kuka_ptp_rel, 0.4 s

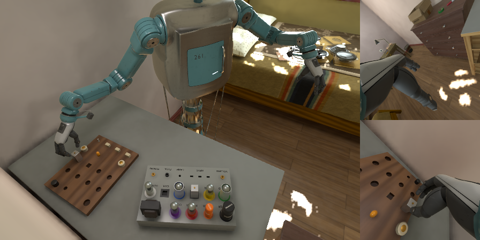R joints -26 22 69 99 35 -68 1, 131 -695 101, 1 0 -100, 55 -84 0, 37, tips 15 21 125, 24 73 125, 6 73 125. L joints -9 55 18 122 51 -75 17, 397 423 205, 0 0 -100, -100 0 0, 96, tips 15 12 123, 21 -106 124, 4 -106 125. Torso joints 435. Base. Camera 862 -517 816, -64 32 -70, 47 88 -3

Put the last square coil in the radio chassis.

R: PTP_REL {A1 0.75, A2 -1.00, A3 -0.96, A4 -1.08, A5 -1.38, A6 2.17, A7 -0.14}
R: GRIP(36.7)
L: PTP_REL {A1 0.10, A2 0.02, A3 -0.11, A4 -0.06, A5 -0.01, A6 0.01, A7 0.01}
